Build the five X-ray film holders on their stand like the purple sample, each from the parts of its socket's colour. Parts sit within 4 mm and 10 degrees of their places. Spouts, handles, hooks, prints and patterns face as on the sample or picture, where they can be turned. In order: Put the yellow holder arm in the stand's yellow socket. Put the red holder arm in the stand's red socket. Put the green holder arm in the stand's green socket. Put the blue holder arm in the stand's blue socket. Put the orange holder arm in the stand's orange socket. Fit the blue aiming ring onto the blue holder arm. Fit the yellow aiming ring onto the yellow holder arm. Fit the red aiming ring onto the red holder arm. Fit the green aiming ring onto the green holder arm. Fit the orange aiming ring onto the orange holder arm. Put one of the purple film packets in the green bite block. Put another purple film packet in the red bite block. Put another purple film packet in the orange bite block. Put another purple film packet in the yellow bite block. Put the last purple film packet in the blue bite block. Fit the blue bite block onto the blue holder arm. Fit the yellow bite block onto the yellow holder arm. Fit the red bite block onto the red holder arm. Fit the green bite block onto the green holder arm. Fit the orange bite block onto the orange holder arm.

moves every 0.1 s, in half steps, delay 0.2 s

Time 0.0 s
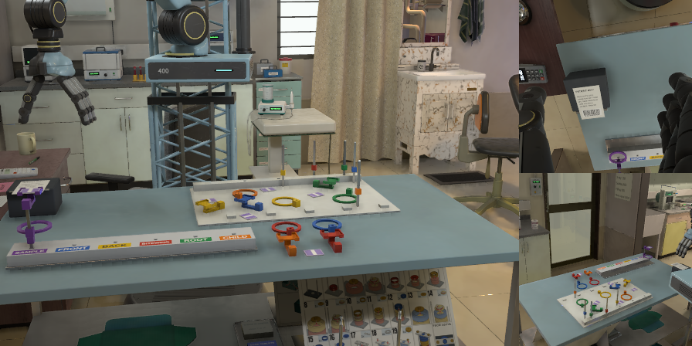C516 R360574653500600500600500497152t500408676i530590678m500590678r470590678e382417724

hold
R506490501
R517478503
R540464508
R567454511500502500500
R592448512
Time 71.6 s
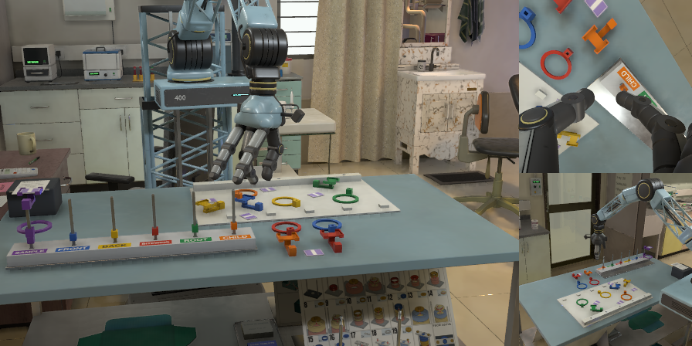C516 R501593569496600494448493415028t500473676i530625657m500524678r470625657e475463666

R545512515502430500500
R544512517500430500500
R544512517500430500500
R542514517500430498500
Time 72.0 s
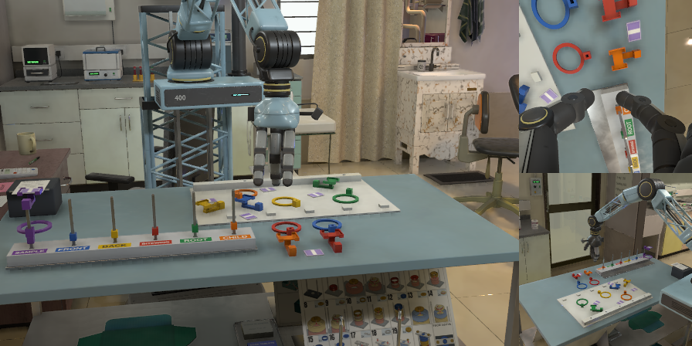C516 R512595572500600494503494400028t500473676i530625657m500524678r470625657e472464664

R545516515502430498500
R545518515502430500500
R545518515500430500500e488524479
R544518517500430500500
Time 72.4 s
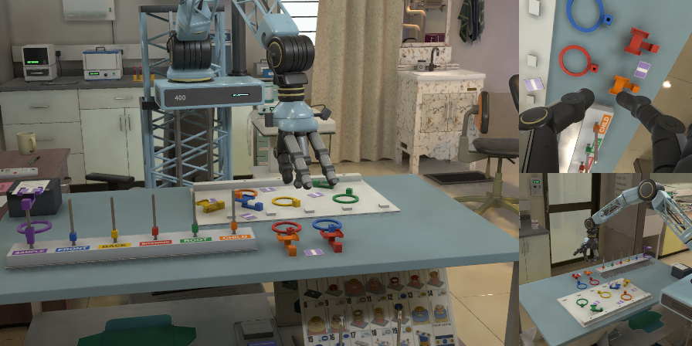C516 R521598576503600496552495415028t500473676i530625657m500524678r470625657e470467661

R543520515500432500500
R545522515500432500500
R544526517500430500500
R543528515500430500500
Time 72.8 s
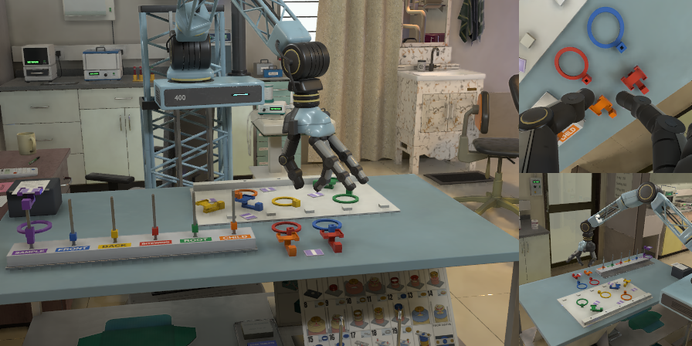C516 R530602578504600497584496446028t500473676i530625657m500524678r470625657e468471658

R541532514500434500500
R539536512500440500500
R529536511500456500500
R517532506500472500500
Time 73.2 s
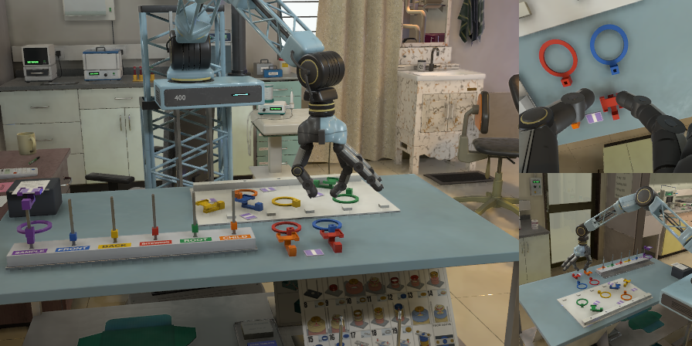C516 R539608582504600500600496493028t500473676i530625657m500524678r470625657e469478654

R510518503
R504508502500496500500
hold
hold
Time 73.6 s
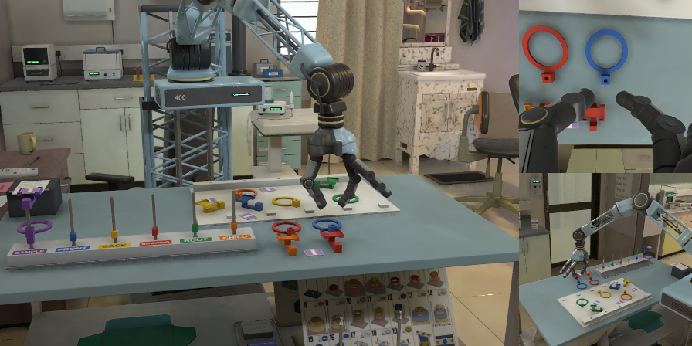C516 R543614583504600501599496516028t500473676i530625657m500524678r470625657e471484652

hold
hold
R500512500t500502499m500497499
R500530500t500505499i500497502m500493498r500497502
R500548502498502500500t500501500i500500501m500498500r500500499
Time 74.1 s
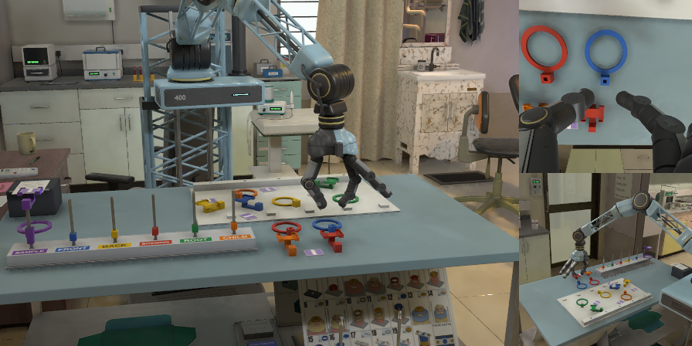C516 R543614583503600501599496517028t500473676i530625657m500524678r470625657e471484652

R500556502t500504499i500498502m500495498r500498501
R500552502t500499501i500502499m500502501r500502498
R500542500r500501500
R500526500m500503501
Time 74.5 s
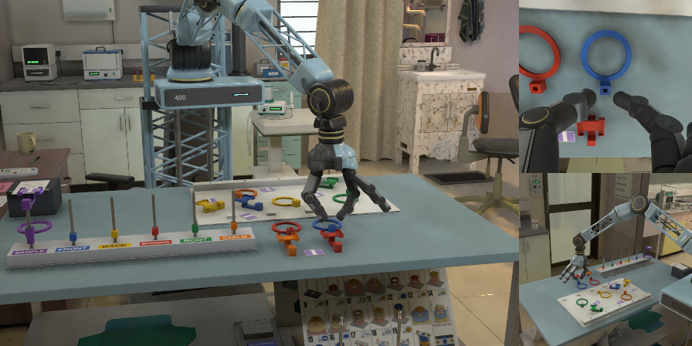C516 R543626584503600500599497516020t500476675i530624658m500519677r470623658e473490649

R500518502r500501500
R500508500
hold
R500504500500500500500
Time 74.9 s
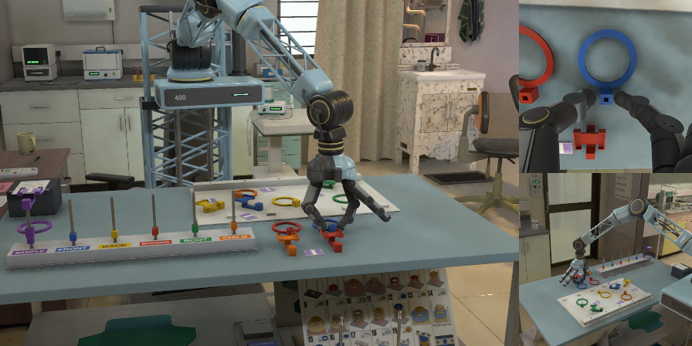C516 R543629584503600500599497516023t500475676i530625657m500522678r470625657e474492649

hold
Rt500502500m500499500
R502506500t500505500m500495500
hold
R504506500t500505500m500495500
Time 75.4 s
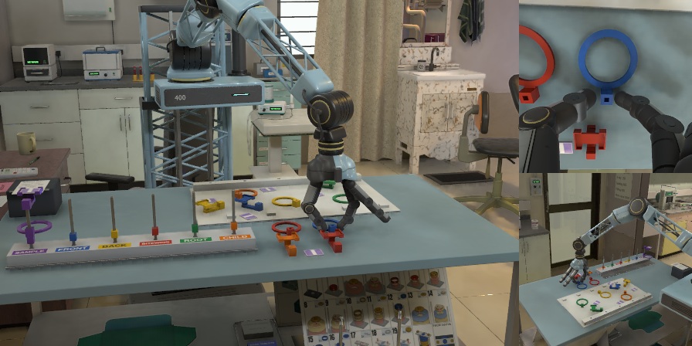C516 R543629584503600500599497516023t500476676i530625657m500522678r470624658e474492649

Rt500505500m500495500
Rt500501500m500499500
Rt500508497i500498502m500487495r500499501
R502496502t500516493i500494505m500475488r500495504
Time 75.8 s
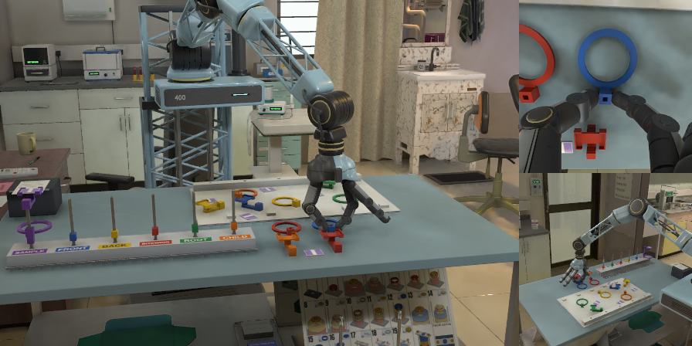C516 R543629583503600500599497516014t500480676i530625657m500517678r470624658e475493649

R502486502t500521491i500491508m500469484r500491507e490494499
R498466500i500492507m500471485r500491507e484482502
R490448497i500492506r500492506
R471426493i500492506r500492505
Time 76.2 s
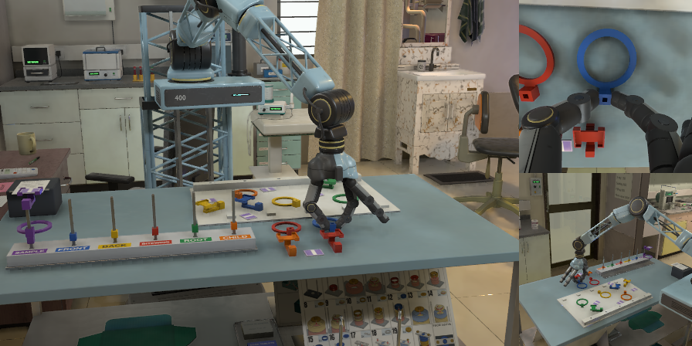C516 R544628584503600500599497516010t500482675i530618663m500515677r470617663e474492649

R451414489i500494504r500492505
R428410482i500498501m500472486r500492505
R408420478t500518492r500492505
R396432473i500502499r500492505
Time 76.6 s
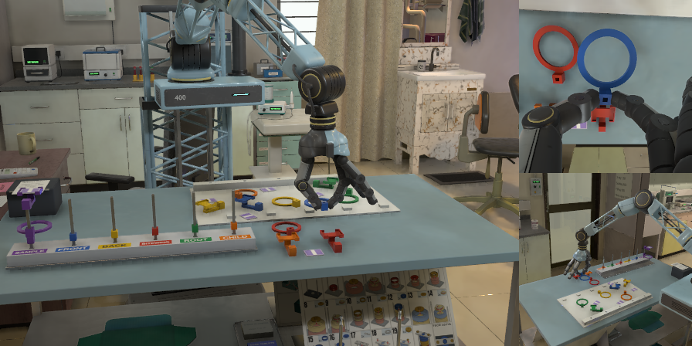C516 R536612582503600499599497516009t500482675i530608671m500515677r470608669e468482651

R388442472
R384452471r500496502
R382460471
R380466471e427484508
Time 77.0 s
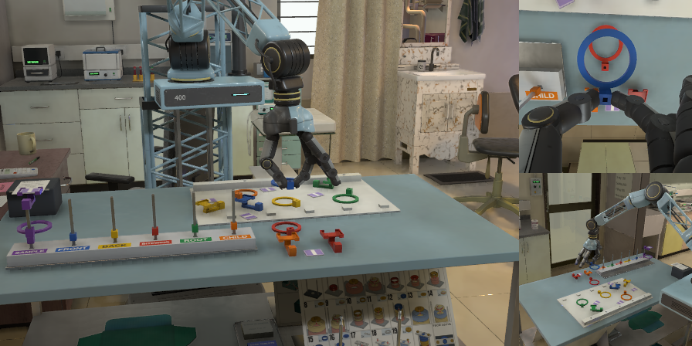C516 R515599577504600500599496516009t500482675i530606672m500515677r470600675e453472655

R378472473r500498500e427488508
R376476471e431492509
R378478471m500473486r500497501e437494509
R378482471e439500507
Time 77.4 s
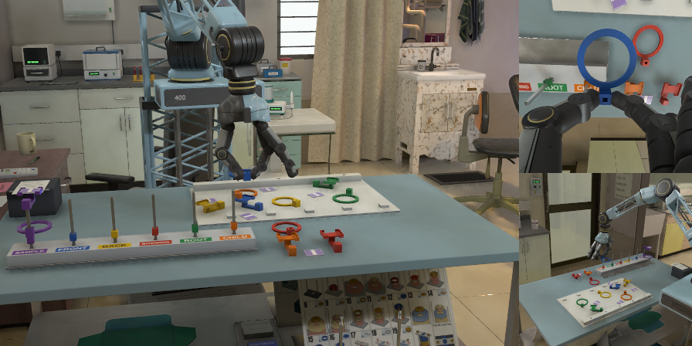C516 R489592571504600500599496516009t500482675i530607671m500515677r470597675e437467658

R376486471e439502507
R374488470e441506506
R376490471e443510504
R376494471e443516504
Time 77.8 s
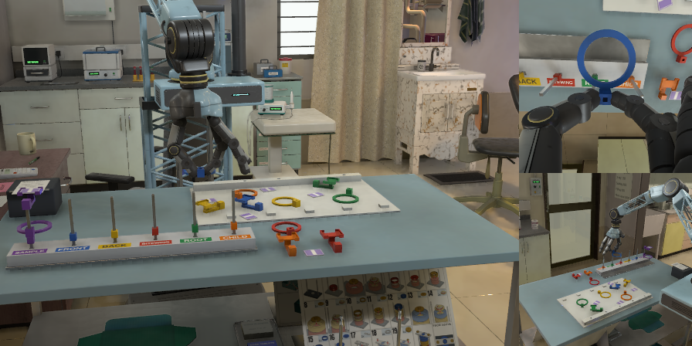C516 R464588564504600500599496516009t500482675i530607671m500515677r470595676e424466660

R377496469e445520502
R374498470e448524500
R376500471e448528498
R376506473e450534497
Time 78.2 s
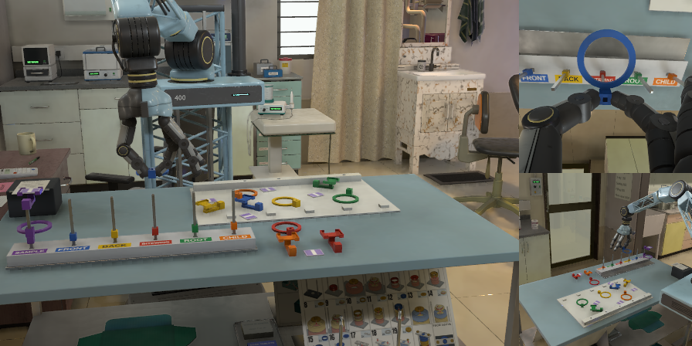C516 R438587558504600500599496516009t500482675i530607671m500515677r470595676e411469660

R378508471e452538495
R384514473e459542492
R396518475e465542490
R424522482e475536491
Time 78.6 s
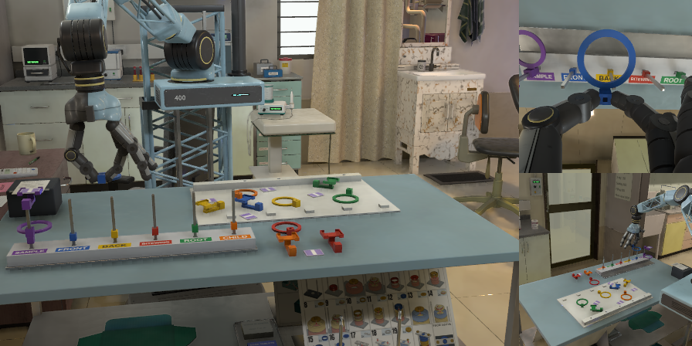C516 R412588552504600500599496516009t500482675i530607671m500515677r470595676e401477660

R453522489e483526494
R480514496e492514497
Re498504500
hold
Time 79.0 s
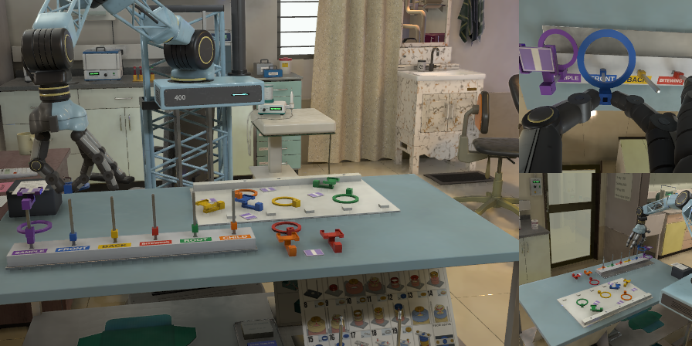C516 R398592549504600501599496516009t500482675i530607671m500515677r470595676e394485658

hold
R502506496504500500500
R503512494508500501500
R504518496
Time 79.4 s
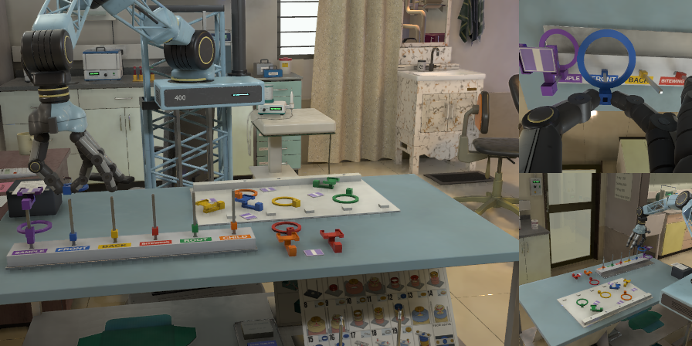C516 R398593549504600501599496516009t500482675i530607671m500515677r470595676e394486657

R502518500
R500520502
R500530500
R500542500
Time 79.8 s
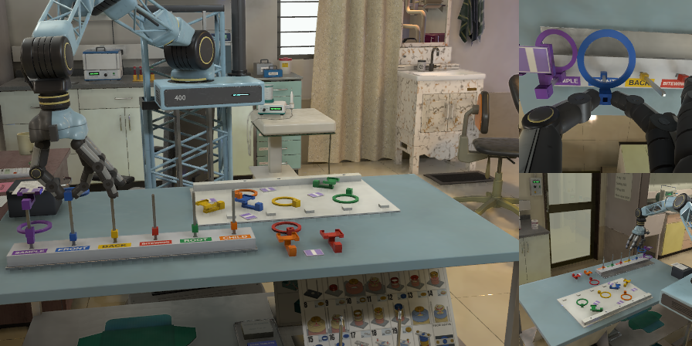C516 R398596548503600504599496516009t500482675i530607671m500515677r470595676e396489655

R500552502
R500556502t500519492m500471486
R500556500
R500550502
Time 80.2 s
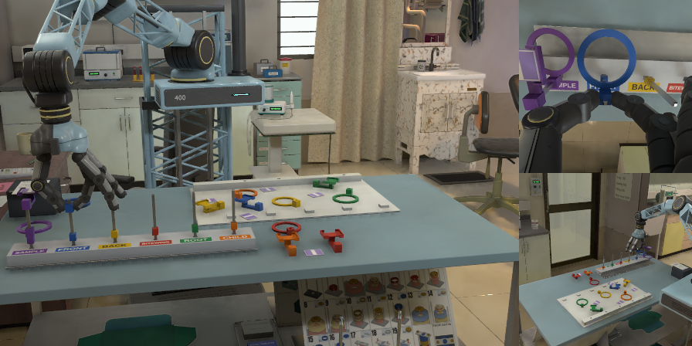C516 R398604548503600504599496516009t500482675i530607671m500515677r470595676e395493654

R502542502
R502532500
R500526500
R500520500
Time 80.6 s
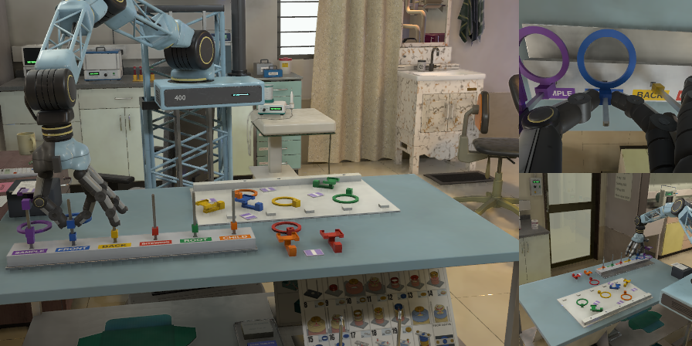C516 R398613548503600504599496516009t500482675i530607671m500515677r470595676e395498652

hold
hold
R500506500
hold
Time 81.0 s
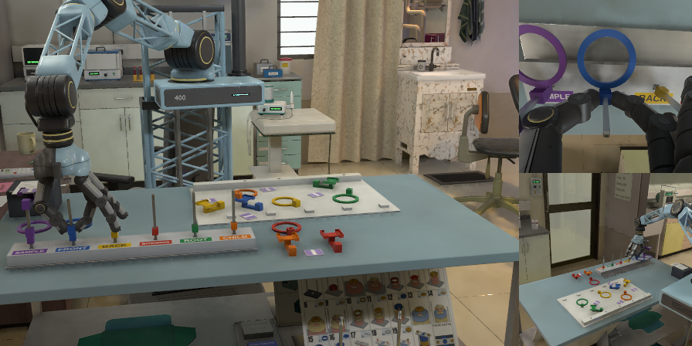C516 R398615548503600504599496516009t500482675i530607671m500515677r470595676e395499651

hold
R500504502t500514494m500478490
R500502502t500505498i500501500m500492497
Rt500499500m500500501
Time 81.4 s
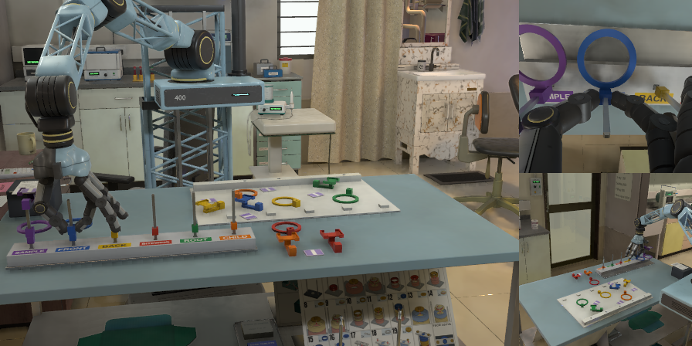C516 R398615548503600504599496516009t500482675i530607671m500515677r470595676e395499651

R500500500m500501500
R502492500t500499500
R502482500t500499500i500499501m500500499
R500462500t500497500i500500501m500502499
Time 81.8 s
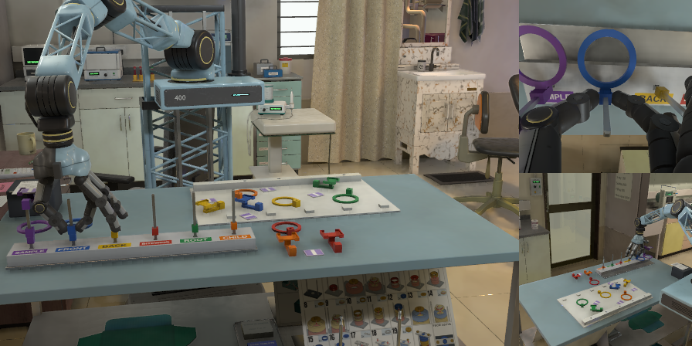C516 R398615548503600504599496516013t500480675i530607671m500517678r470595676e395499652

R500444500t500496499i500499501m500503499
R500424500t500497500i500501500m500503500r500502499
R502416502i500508494m500503500r500515492
R511428507t500499501i500511492m500502501r500520489
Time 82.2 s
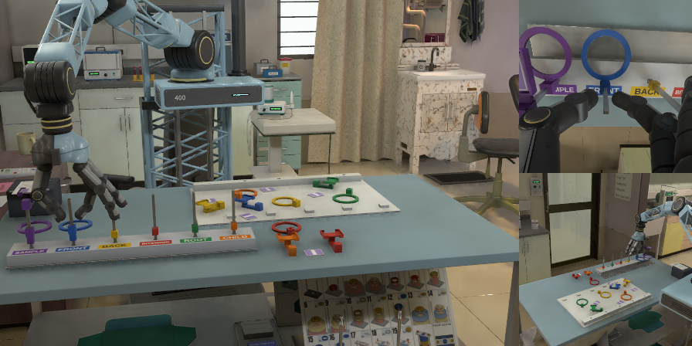C516 R398606548503600503599496516018t500478675i530607671m500519677r470595676e395495653

R528450517t500499501i500509493m500502501r500520488e502460518
R557472534502498500500i500513489r500515489
R581486553500494500500i500510492r500511491
R602496563500490500500i500510491
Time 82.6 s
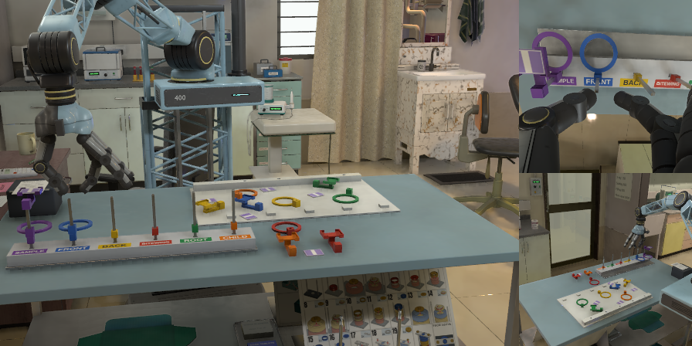C516 R402593551503600503599496516023t500476676i530614666m500522678r470615665e396486657

R607502568500488500500i500507494r500505496
R609510568500488498500i500505496
R609510570500486498500i500503497
R609512570500486500500i500504496e531462515
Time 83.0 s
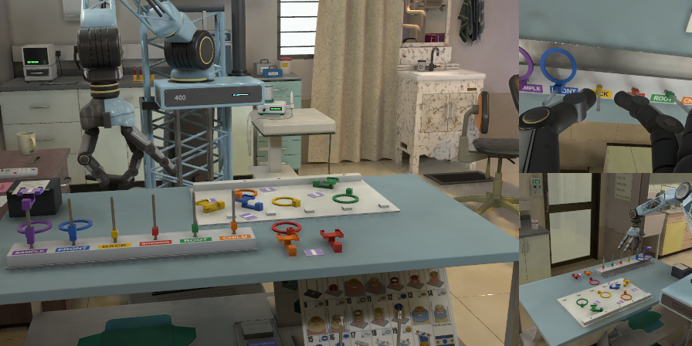C516 R423592564502600503597497523023t500476676i530620661m500522678r470624657e401472662

R609514568500484500500
R609516570500484498500
R607516570500484498500
R607516570500486500500
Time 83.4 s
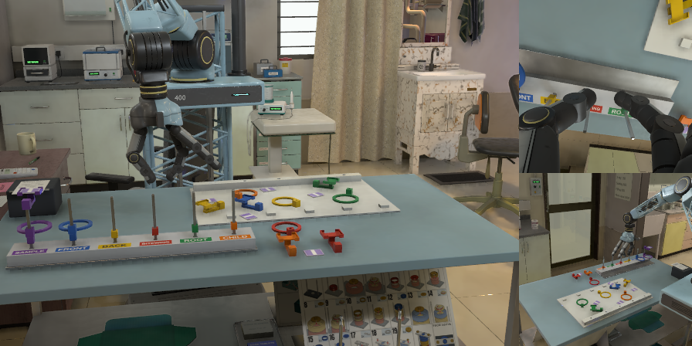C516 R446595578502600503594497533023t500476676i530624657m500522678r470625657e408463666

R607518568500486500500
R607520568500484500500
R605522568500484498500
R607524568500484498500
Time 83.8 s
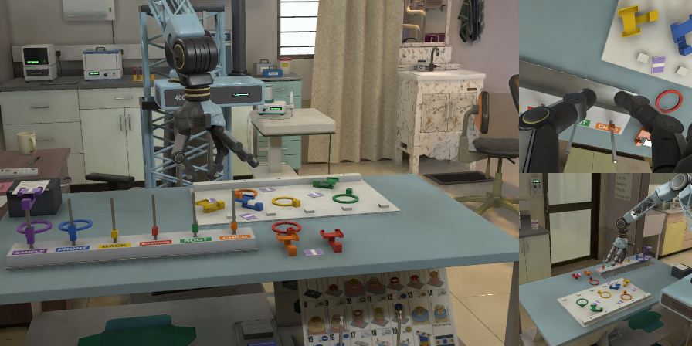C516 R471600594501600502590498544023t500476676i530625657m500522678r470625657e421456668

R607524570500486500500
R607524570500486500500e559500492
R605526568500486500500
R606530566500486498500
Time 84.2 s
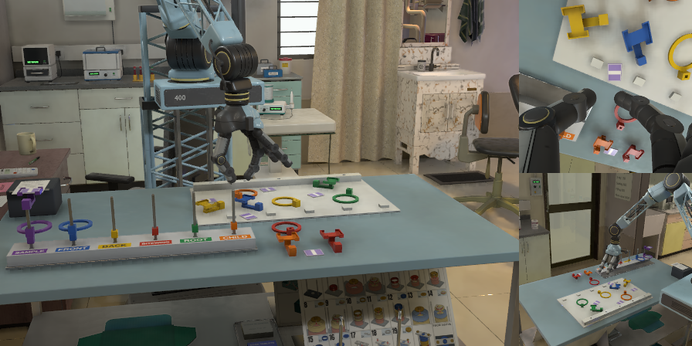C516 R490604607501600502585498553023t500476676i530625657m500522678r470625657e431455667

R605532568500488498500
R600534565500490498500
R586536558500494500500
R564534541
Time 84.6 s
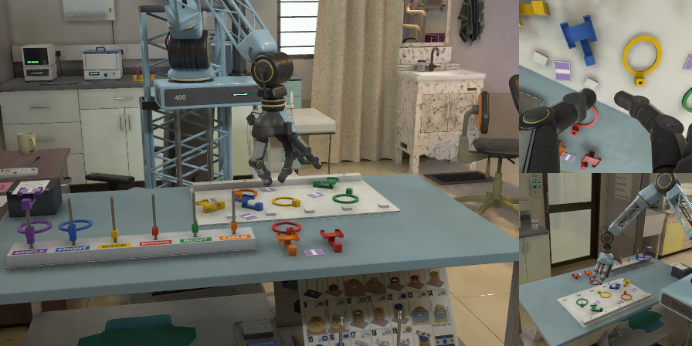C516 R515611623501600502579498561023t500476676i530625657m500522678r470625657e449457665

R541528527
R517516512
R504506502500498498500
hold
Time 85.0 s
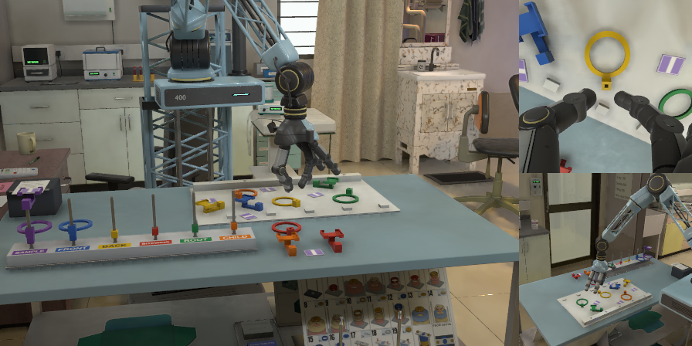C516 R524617629501600502579498562023t500476676i530625657m500522678r470625657e458459664

hold
R500516500t500498500m500502500
R498534500
R498544498m500502500
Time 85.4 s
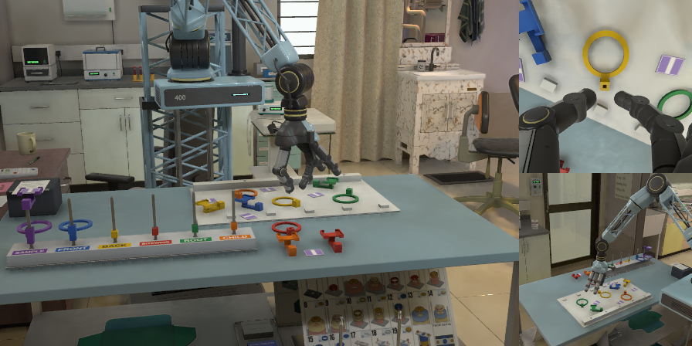C516 R525618629502600502578498562023t500476676i530625657m500522678r470625657e458460664

R500542498500500498500
R500534502t500499500m500501500
R500522500
R500510500
